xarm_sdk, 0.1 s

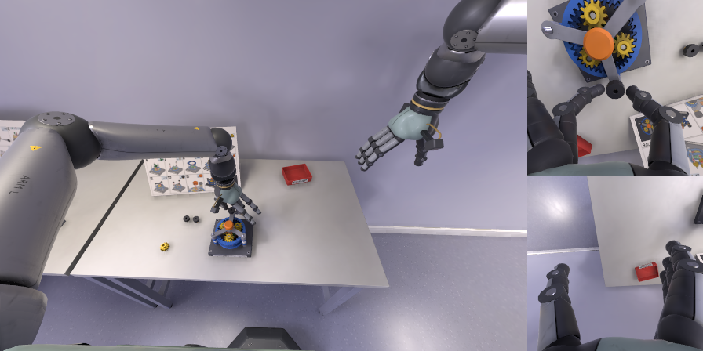R 528 -327 396, 0 0 -100, 0 100 0, 126, tips 0 -75 145, 23 74 147, 0 74 147, -23 74 147. L 545 132 125, 0 1 -100, 38 93 1, 29, tips 0 25 145, 23 -102 129, 0 -22 147, -23 -102 129. Base. Camera 136 1 748, 68 2 -73, 2 -100 0
right.set_servo_cartesian([528.3, -326.7, 396.0, -180.0, -0.1, 179.9])
right.set_gripper_position(850)
right.move_thumb(0.0, -75.3, 145.1)
right.move_index(23.0, 73.7, 146.7)
right.move_middle(0.0, 73.7, 146.7)
right.move_ring(-23.0, 73.7, 146.7)
left.set_servo_cartesian([544.8, 131.8, 125.0, 179.6, 0.1, 157.7])
left.set_gripper_position(195)
left.move_thumb(0.0, 24.6, 144.9)
left.move_index(23.0, -102.4, 129.1)
left.move_middle(0.0, -22.1, 146.7)
left.move_ring(-23.0, -102.4, 129.1)
base.move(0.0, 0.0, 0.0)

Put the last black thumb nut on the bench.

right.set_servo_cartesian([528.3, -326.6, 396.1, -179.9, -0.1, 179.9])
right.move_index(23.0, 73.6, 146.8)
right.move_middle(0.0, 73.6, 146.8)
left.set_servo_cartesian([544.8, 132.1, 125.1, 179.6, 0.1, 157.7])
left.set_gripper_position(131)
left.move_thumb(0.0, 20.1, 144.9)
left.move_index(23.0, -103.2, 129.5)
left.move_middle(0.0, -17.0, 146.8)
left.move_ring(-23.0, -103.2, 129.5)
base.move(-0.1, 0.1, 0.0)
